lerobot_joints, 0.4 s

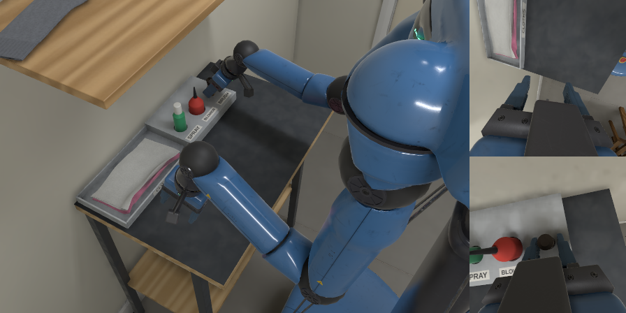R joints 11 21 72 7 -58 -12, 682 -314 835, 58 -1 -82, -2 -100 0, 38. L joints -8 0 122 -2 -103 -84, 475 166 930, 33 -1 -94, -94 2 -33, 69. Torso joints 703. Base. Camera 65 608 1794, 33 -56 -76, -88 -48 -2
{"right_j1.pos": 11.4, "right_j2.pos": 20.8, "right_j3.pos": 71.5, "right_j4.pos": 6.8, "right_j5.pos": -57.7, "right_j6.pos": -11.9, "right_grip.pos": 40, "left_j1.pos": -8.3, "left_j2.pos": -0.2, "left_j3.pos": 122.3, "left_j4.pos": -2.2, "left_j5.pos": -102.7, "left_j6.pos": -83.9, "left_grip.pos": 73, "t1.pos": 702.8, "forward.pos": 0.0, "left.pos": 0.0, "turn_left.pos": 0.0}

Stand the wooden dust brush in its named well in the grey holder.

{"right_j1.pos": 11.6, "right_j2.pos": 19.2, "right_j3.pos": 78.5, "right_j4.pos": 6.6, "right_j5.pos": -63.0, "right_j6.pos": -11.4, "right_grip.pos": 40, "left_j1.pos": -8.3, "left_j2.pos": -0.3, "left_j3.pos": 122.3, "left_j4.pos": -2.2, "left_j5.pos": -102.7, "left_j6.pos": -84.0, "left_grip.pos": 73, "t1.pos": 702.9, "forward.pos": 0.0, "left.pos": -0.1, "turn_left.pos": 0.0}
